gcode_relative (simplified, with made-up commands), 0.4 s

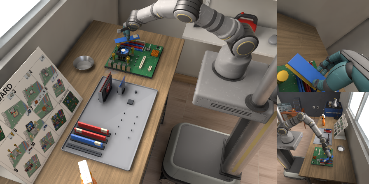R 583 -145 74, 3 -4 -100, 56 -83 5, 17, tips 13 24 104, 20 53 106, 6 54 106. Base. Camera 205 906 926, 18 -63 -76, -95 -31 3

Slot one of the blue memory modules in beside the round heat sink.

G91 G1 X-3.9 Y16.8 Z19.2 A3.4 B1.2 C-8.8 S2.6
